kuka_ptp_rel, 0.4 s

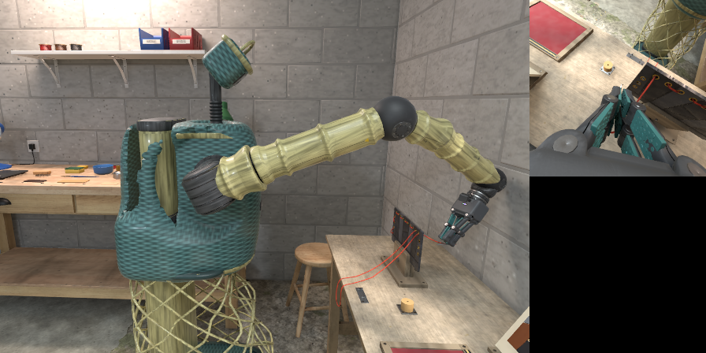R joints 115 3 30 62 -26 -98 10, 815 -82 899, -57 -19 -80, -30 95 -1, 3. Torso joints 545. Base. Camera 260 -1124 1326, -4 98 -22, 100 4 0

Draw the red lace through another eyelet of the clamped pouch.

PTP_REL {A1 1.80, A2 2.46, A3 -0.34, A4 4.94, A5 7.34, A6 5.45, A7 12.13}
GRIP(0.0)
